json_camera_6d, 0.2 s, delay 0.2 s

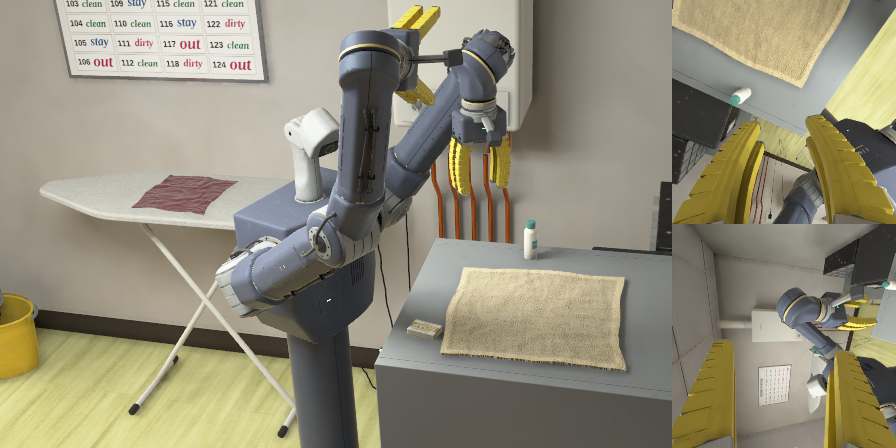R 149 -280 1599, 42 -21 88, -4 97 25, 110. L 278 -74 1858, 8 89 45, -96 19 -21, 56. Camera 946, -8 -89 -44
{"right": {"position": [0.149, -0.280, 1.599], "rotation": [0.905, 0.139, -0.401, -0.039, 0.968, 0.247], "gripper": 0.110}, "left": {"position": [0.278, -0.074, 1.858], "rotation": [0.267, 0.413, -0.870, -0.960, 0.189, -0.205], "gripper": 0.056}}

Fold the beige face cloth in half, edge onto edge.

{"right": {"position": [0.203, -0.165, 1.554], "rotation": [0.565, 0.408, -0.717, -0.486, 0.867, 0.111], "gripper": 0.110}, "left": {"position": [0.273, -0.054, 1.857], "rotation": [0.203, 0.425, -0.882, -0.976, 0.161, -0.147], "gripper": 0.055}}
